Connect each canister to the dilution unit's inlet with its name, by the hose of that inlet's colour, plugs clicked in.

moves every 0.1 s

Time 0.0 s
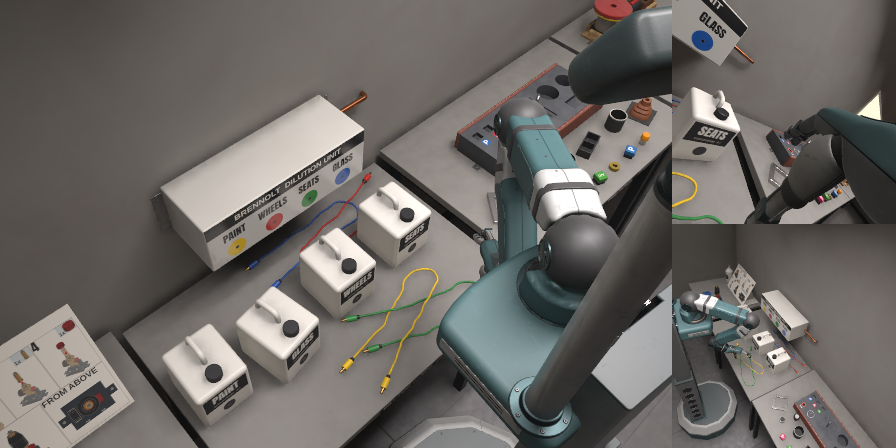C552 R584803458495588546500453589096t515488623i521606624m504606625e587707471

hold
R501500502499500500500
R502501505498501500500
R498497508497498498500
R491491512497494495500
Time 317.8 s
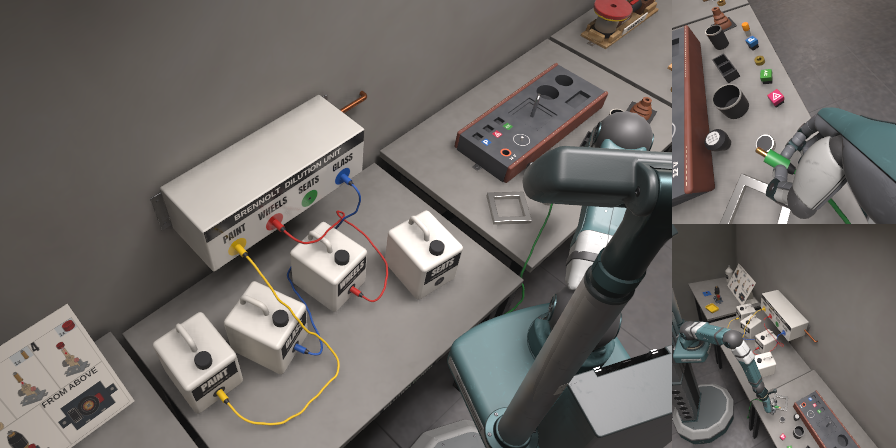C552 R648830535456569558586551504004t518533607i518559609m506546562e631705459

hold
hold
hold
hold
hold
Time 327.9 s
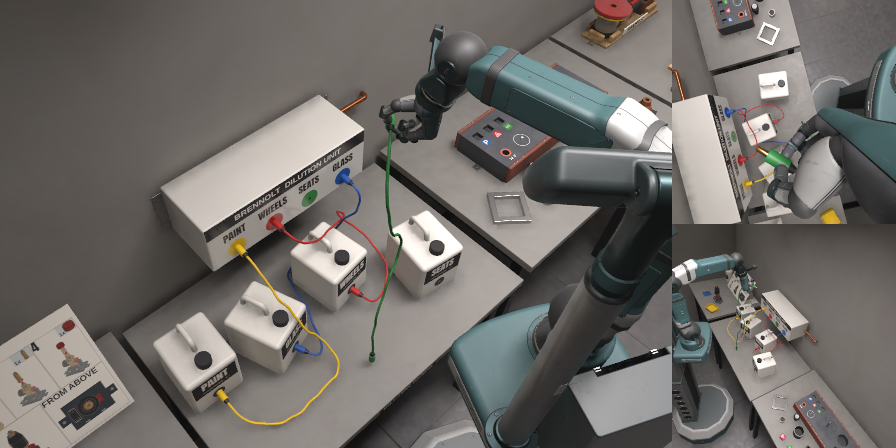C552 R522694455423555532557582496003t517534606i518559609m506546562e612653379

R507510504
R503503501499501499500
hold
hold
hold
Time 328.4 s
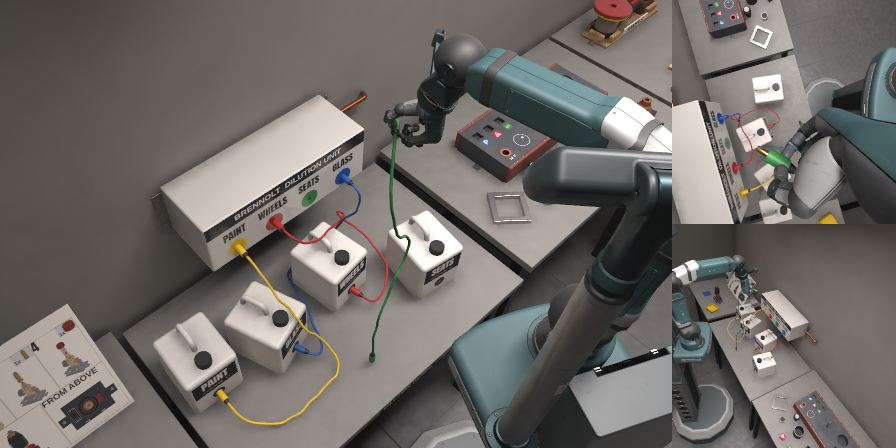C552 R524698456426559532560580492003t517534606i518559609m506546562e611653380

hold
R500500500
hold
hold
hold
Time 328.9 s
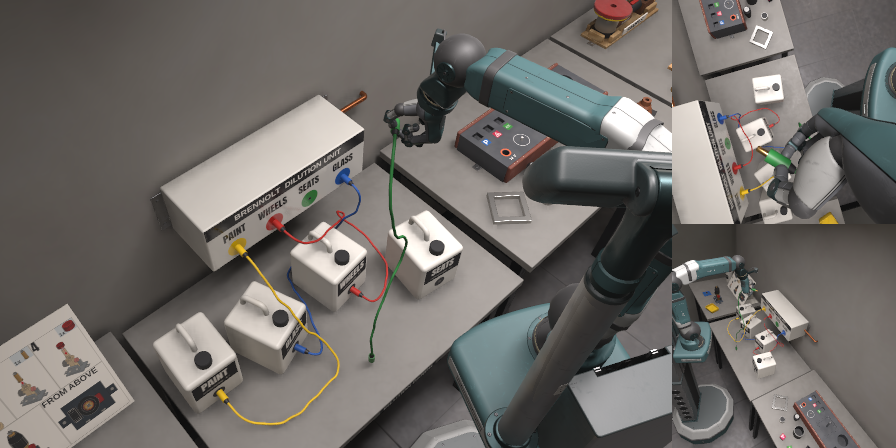C552 R524698456426559532560580492003t517534606i518559609m506546562e611653380

hold
hold
hold
hold
hold
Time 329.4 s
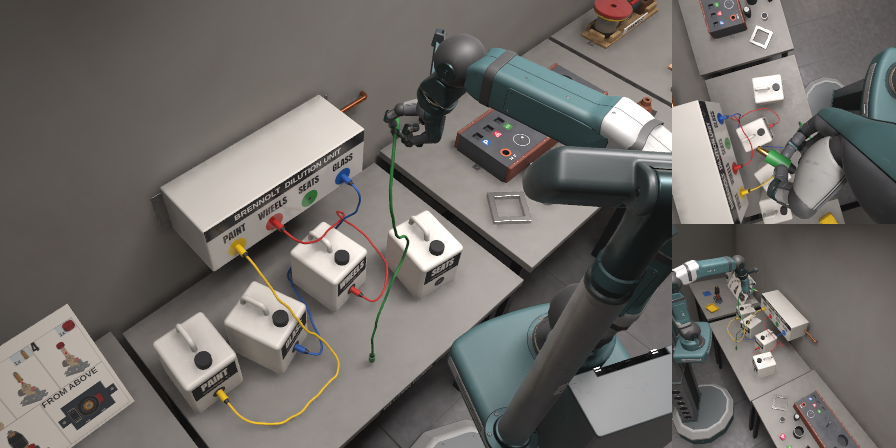C552 R524698456426559532560580492003t517534606i518559609m506546562e611653380

hold
R506504500499498497500
R512508499498496495500
R517511499497495493500
R520514500495493491500
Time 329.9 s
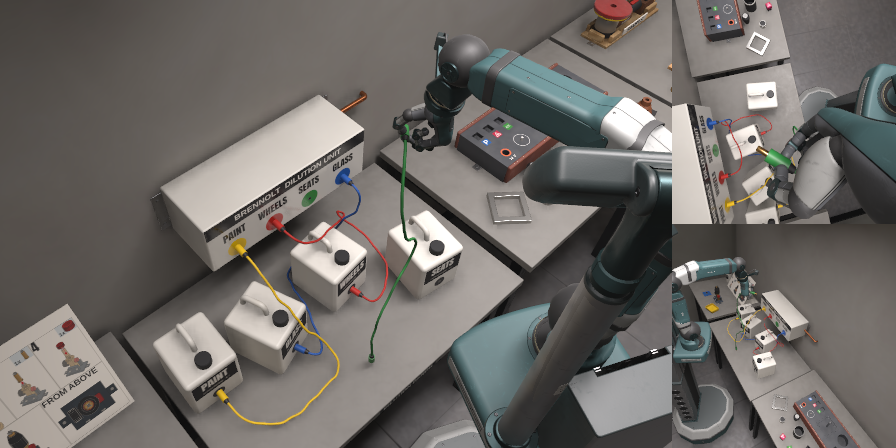C552 R530702456429566525567574494003t517534606i518559609m506546562e611653379

R523517501494492490500
R526520501493491490500
R531524502492490490500
R536528503491489491500
R539532505494489494500
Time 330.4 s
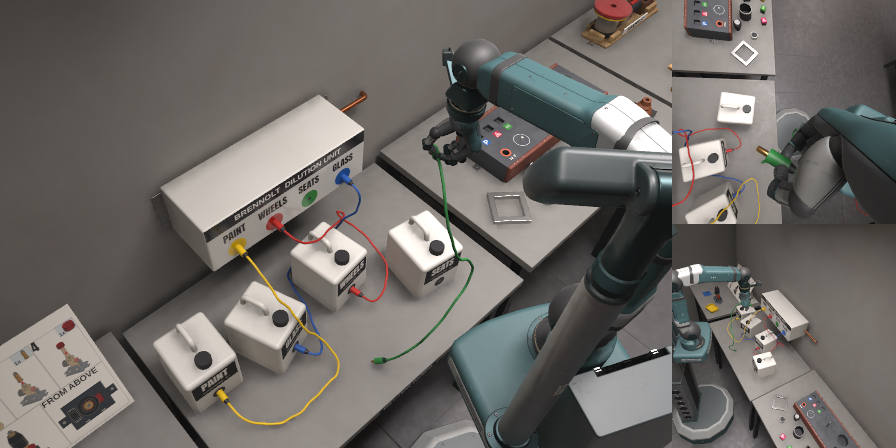C552 R547716456439579502579561499003t517534606i518559609m506546562e609652380

R539535506498490498500
R540537506
R539537507500502500500
R537538510500509500500
R535539511500512500500
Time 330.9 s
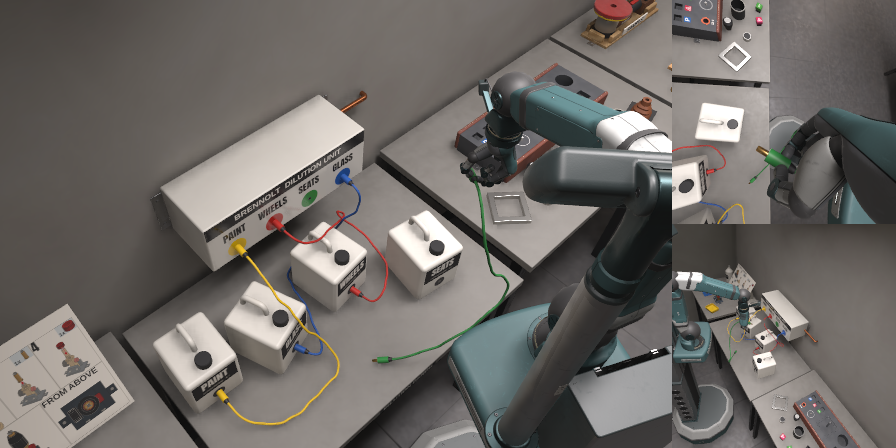C552 R568737460440580502580560497003t517534606i518559609m506546562e609653377

R534538512501513500500
R532536512503513501500
R527532511507511502500
R522527510510509502500
R519523509509508502500
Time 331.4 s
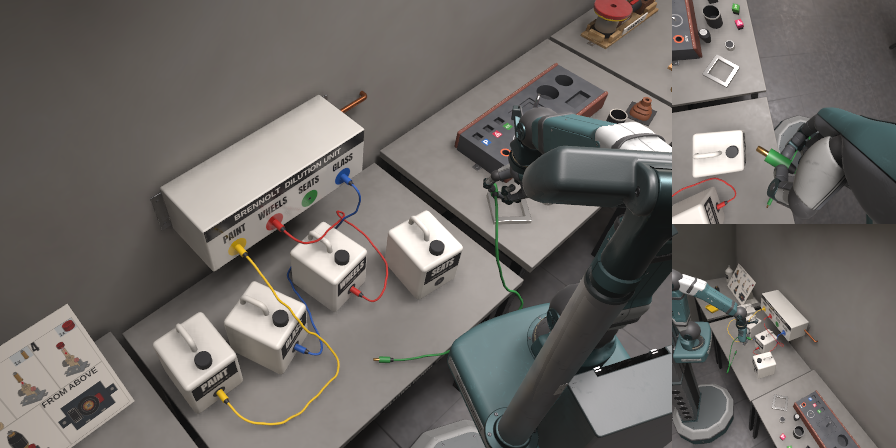C552 R582754466440577521577563488003t517534606i518559609m506546562e607652379

R518521510507507501500
R515517509504505501500
R512513507502504500500
R508507503t504521487i505479485
R503502501501501500500t503517490i504483488m500500499
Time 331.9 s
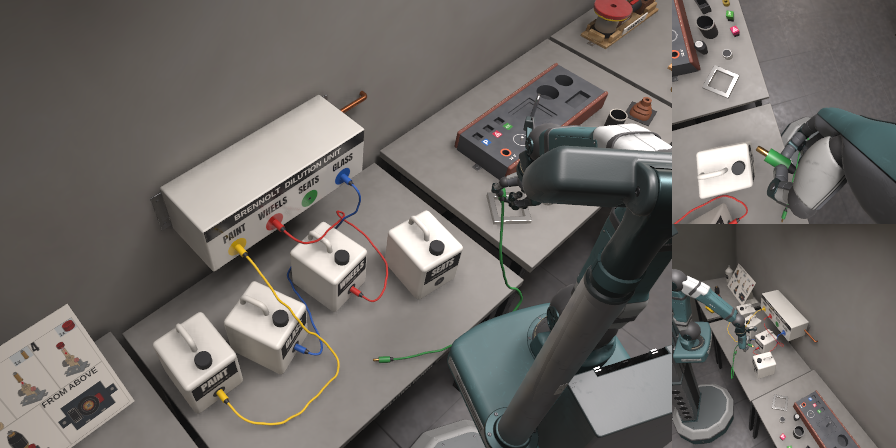C552 R588761470441575530575565486003t518534606i518559609m506546562e606652383

Rt502513493i503486491
Rt501511494i502489493
hold
Rm500500501
hold
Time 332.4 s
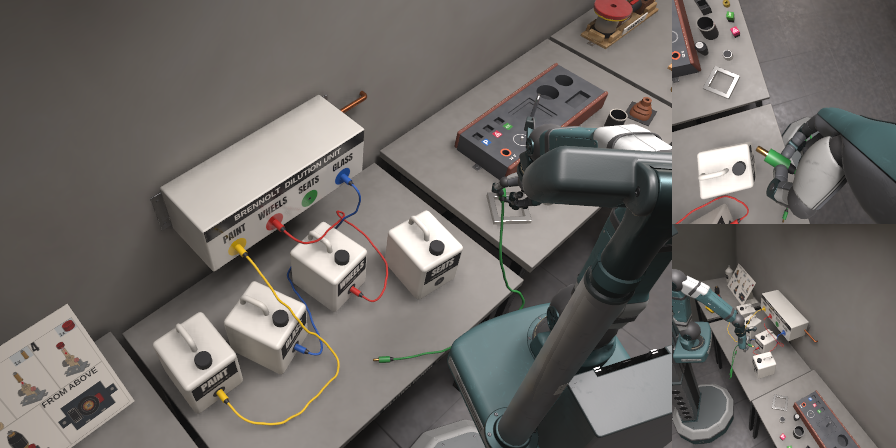C552 R588761470441575530575565487004t517534606i518559609m506546562e606652383

hold
hold
hold
hold
hold
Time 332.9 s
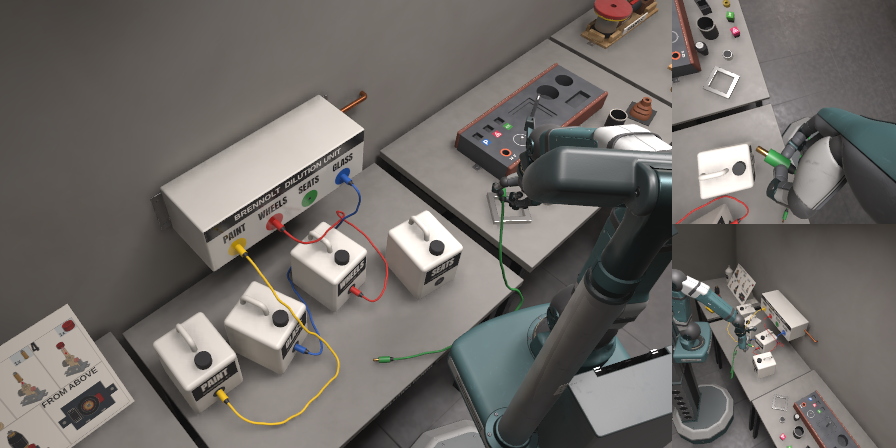C552 R588761470441575530575565487004t517534606i518559609m506546562e606652383

hold
hold
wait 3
R490499501500497500500
R480499503500493500500
R471499504500489500500
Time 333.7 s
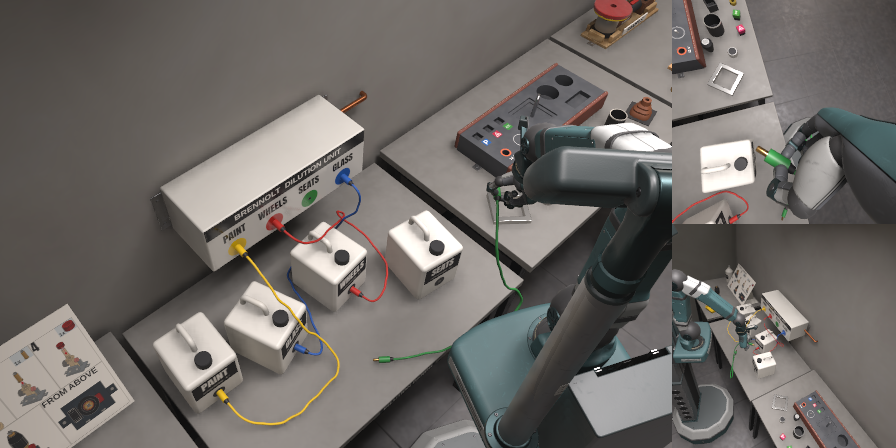C552 R584761470439575527576565491004t517534606i518559609m506546562e606652384

R465499505500487500500
R458501505500486500500t502513494i503486492
R453503506501485500500t502515492i503484490
R450506507501485500500t502518490i504482488
R450509506501485500500t503520489i504481487
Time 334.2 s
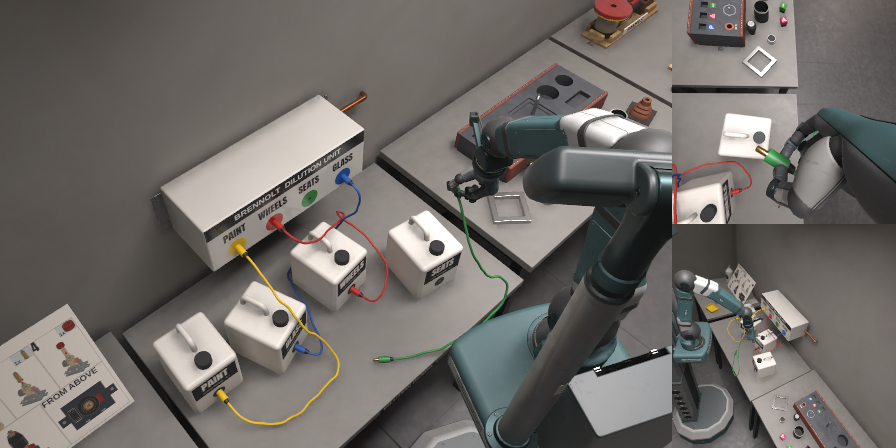C552 R562762473435575511576564511003t517534606i519559609m506546562e602653395

R450513506502486501500t503522487i504479485
R451515506502487501500t503523486i504478484
R452518506502488501500i505478484
R453521506502488501500
R454524506502489501500
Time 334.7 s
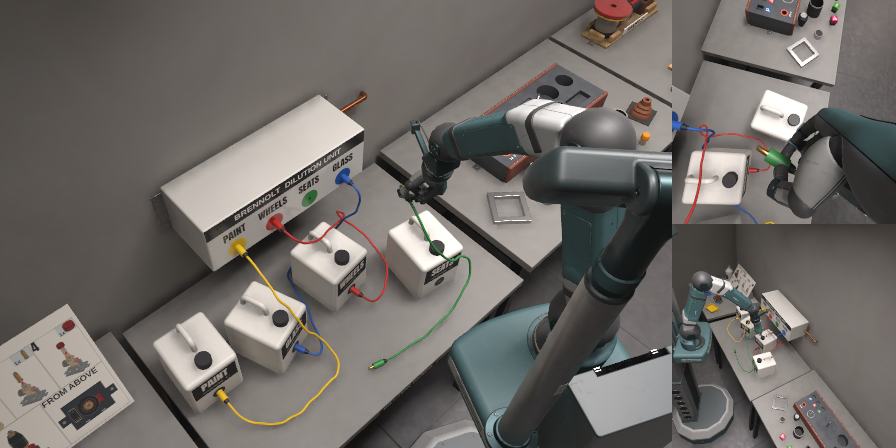C552 R536771477433575497570564531003t517534606i519559608m506546562e589658409

R456526506502490501500
R458527507502491501500
R459529507502492501500
R460531508502492501500
R462531510502493501500
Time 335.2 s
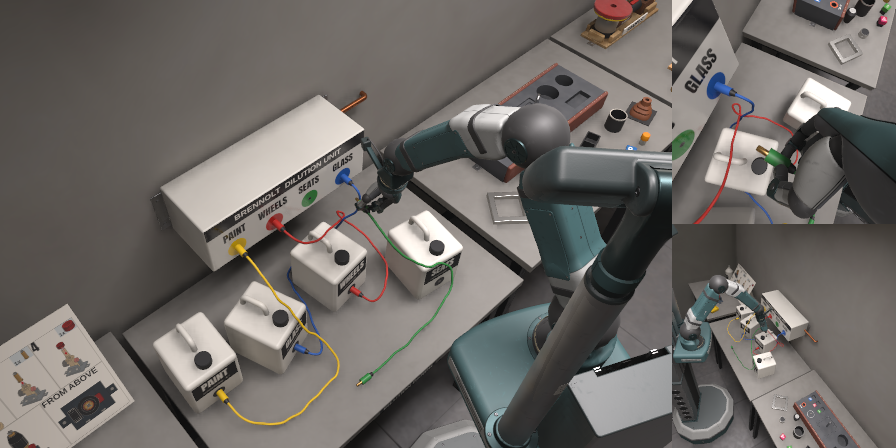C552 R513786480434574487563563545003t517534606i518559608m506546562e573669423

R464529511502494501500
R467526512501495501500
R472522513501496501500
R477517514501498501500
R482512513
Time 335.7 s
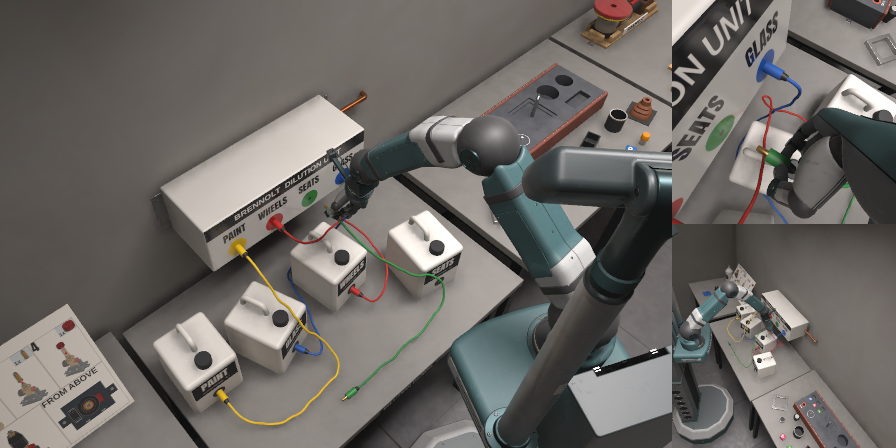C552 R497799486435574483558563551003t517534606i518559608m506546562e560683431

R486507512
R492503507
hold
hold
hold
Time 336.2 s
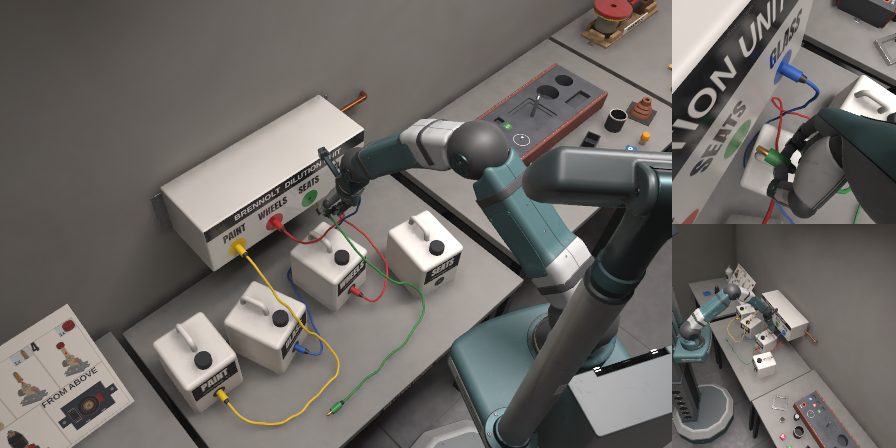C552 R492802490435574483558563552003t517534606i518559608m506546562e558687433

R501500500500499500500
hold
R500500500500500500500
hold
hold
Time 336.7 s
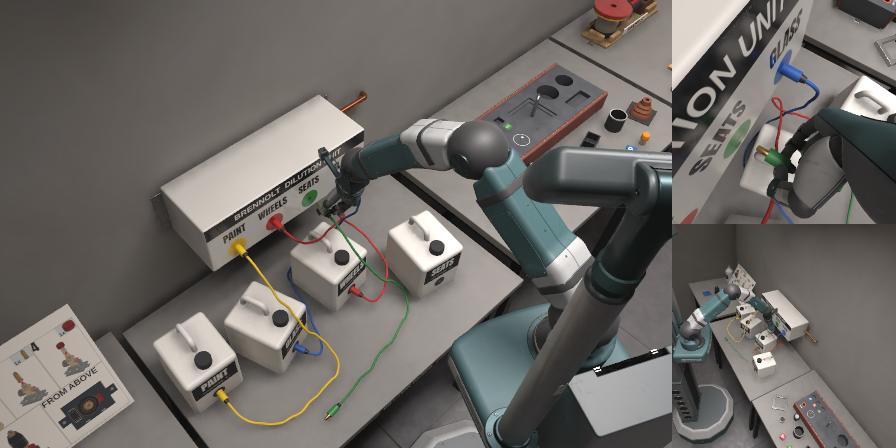C552 R492802490435574483558563552003t517534606i518559608m506546562e558687434

hold
hold
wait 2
R496500504
R493500508
R492500509
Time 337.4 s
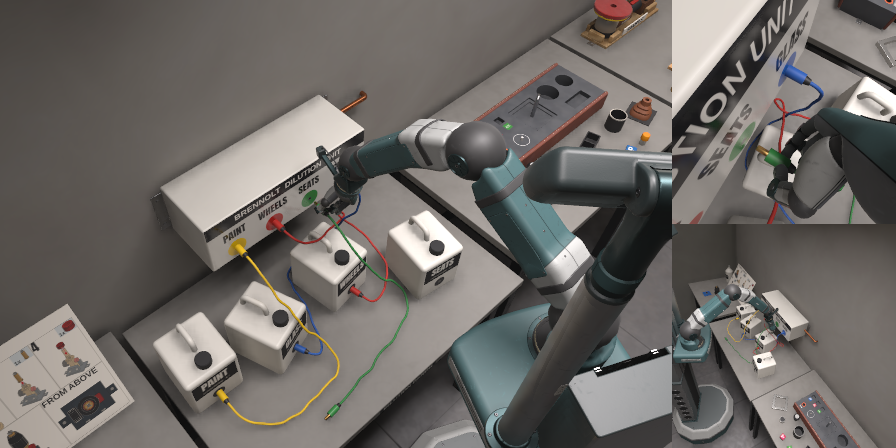C552 R491802492435574483558563552003t517534606i518559608m506546562e557688434

R493500508
R496500504501499500500
R499500501
hold
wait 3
R500499500500500500500
